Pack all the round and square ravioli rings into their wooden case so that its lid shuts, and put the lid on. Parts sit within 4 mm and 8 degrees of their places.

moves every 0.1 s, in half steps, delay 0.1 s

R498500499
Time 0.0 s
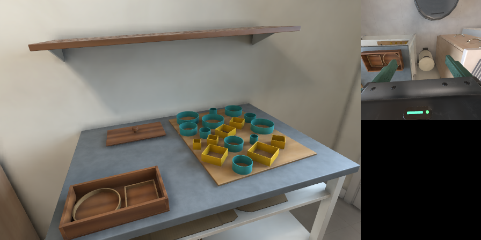C525 R399531301500600500405500467110e373461213

B500499500
B501495500
B502489500
B502483499
B502477499
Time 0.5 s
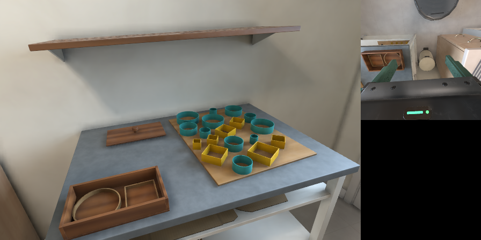C525 R403531303500600500405500467110e377461215

B503472499
B505467499
B505462498
R502500501 B505457498
B506453498
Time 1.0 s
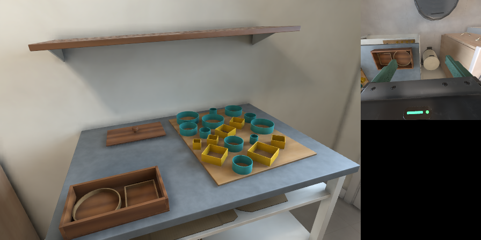C525 R420531311500600500405500468110e394461223

B507449498
B507445498
B508442498
B508438498
B508435498
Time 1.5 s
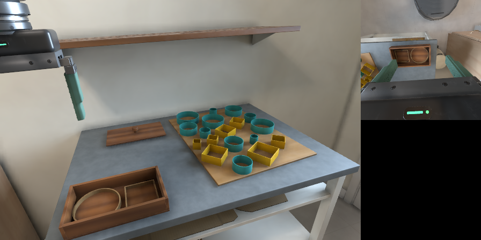C525 R449531324500600500405500469110e422461237

B508433498
B509431497
B509429497
B509428497
B509427497
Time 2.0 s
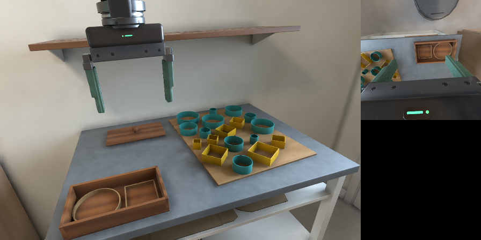C525 R485531340500600500405500470110e457461253

B510427497
B510427497
B509427498
B509428498
B509429497
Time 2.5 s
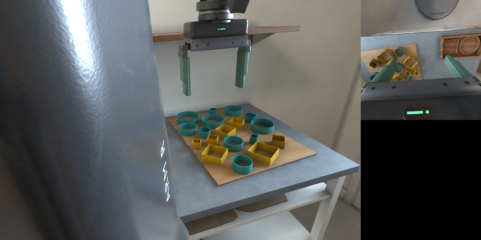C525 R523531357500600500404500471110e493461270

B509431497
B509433498
B508436498
B507439497
B507442497
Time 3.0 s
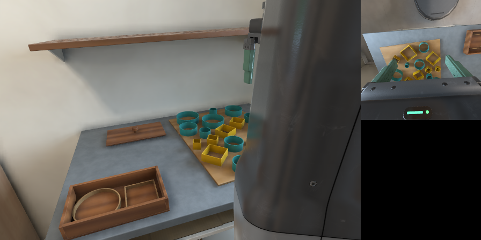C525 R557531372500600500404500472110e527461285

B507446498
B507450499
B506454498
B505458498
B505463499
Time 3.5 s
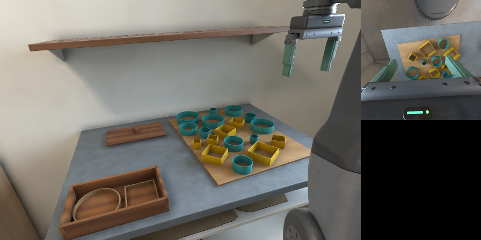C525 R582531382500600500404500472110e551461296

B504469499
B503474499
B503479499
B502484499
B501490500
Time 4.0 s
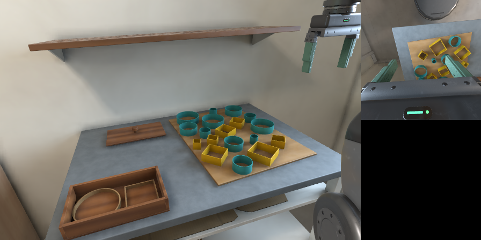C525 R595531388500600500404500473110e564461301

B501495500
R497498498
hold
hold
hold
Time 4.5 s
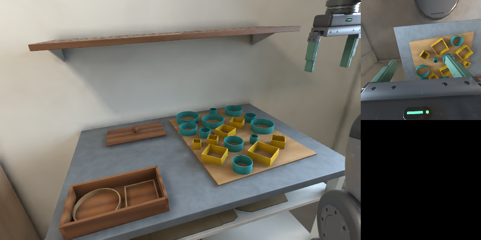C525 R596531388500600500404500473110e565461302

R494510501500498500460
R489526502500494500460
R479550505500488500460
R471570506500482500500
R462584507500478500500
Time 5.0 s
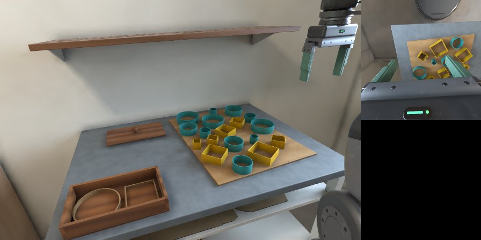C525 R592541389500600500407500464091e565461304

R457592508500478500460
R453594510500478500474
R452592512502476501500
R451590509502476501500
R451592509500476500500
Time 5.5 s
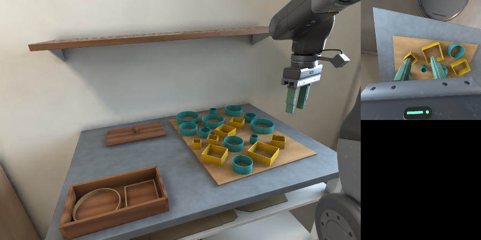C525 R580567392500600500417500445044e564462314

R452592512500476500500
R453590510502478501500
R456584510502480501500
R460574508502480501500
R471552506502486501500
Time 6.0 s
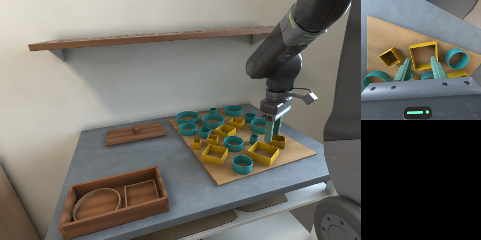C525 R567591395500600500430500429044e560466331

R482530501500492500500
R490514500
hold
R501498498502500501500
hold
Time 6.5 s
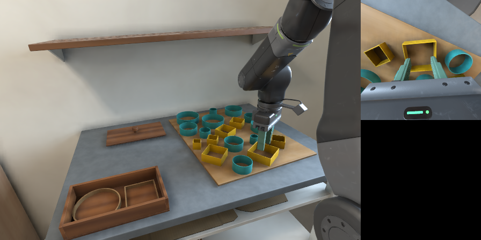C525 R565595396500600500433500426044e558468334

hold
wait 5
R498506499
R498516499
R498524499
R501528498
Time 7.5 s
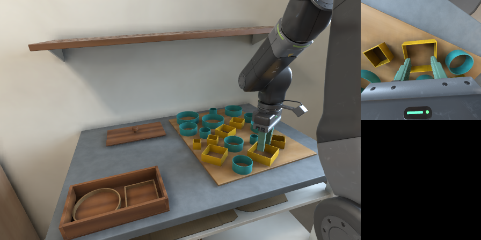C525 R565597396500600500433500426044e558469337

R501528498
R500524497
R500514497
hold
hold
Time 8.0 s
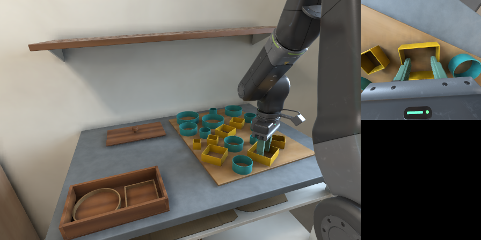C525 R565603396500600500433500426044e557471341

hold
R500498500500500500513
hold
hold
R500500497
hold
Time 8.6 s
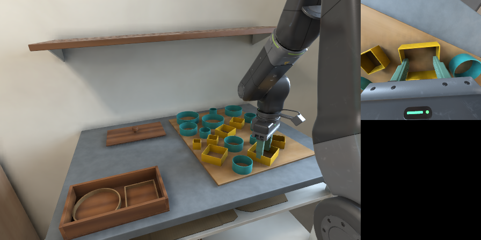C525 R565603396500600500433500426054e557471341

hold
R500492497
R500478497
R498460499
R497446498
R483450493500502500500
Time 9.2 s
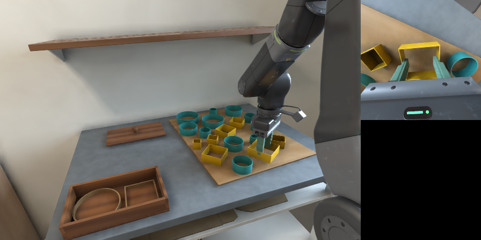C525 R565597396500600500433500426054e558468335

R460468483500506500500
R437486474500510500500
R418494467500514500500
R405498460500514500500
R402500458500514500500
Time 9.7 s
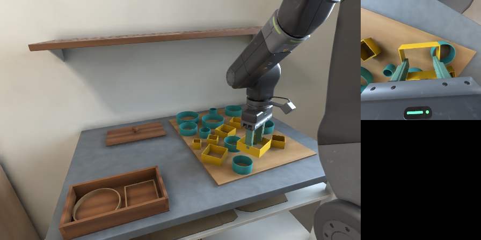C525 R549591390500600500426500432054e553465326

R404500459500516500500
R402500460499516502500
R402500460499514502500
R402500460499514502500
R402500460500516503500
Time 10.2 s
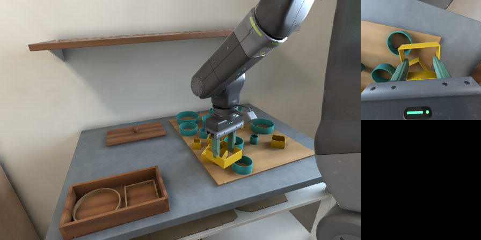C525 R522591379501600500418501443054e545465320

R404498459500516503500
R404498459499516502500
R402500460499516502500
R401502462499514502500
R402500460499514502500
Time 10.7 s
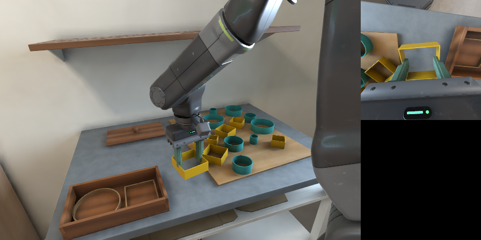C525 R496591369501600500410501456054e535467318

R405500460500516500500
R404498462500516500500
R413500466499514502500
R431500472499510502500
R454502481500508503500
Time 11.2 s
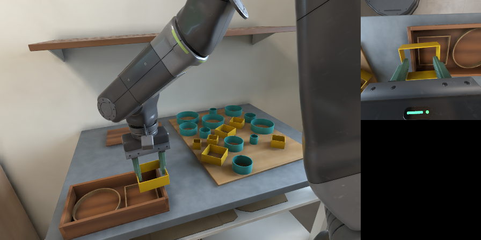C525 R471591359501600500405501469054e523471316

R480508490
R495508496
hold
hold
hold
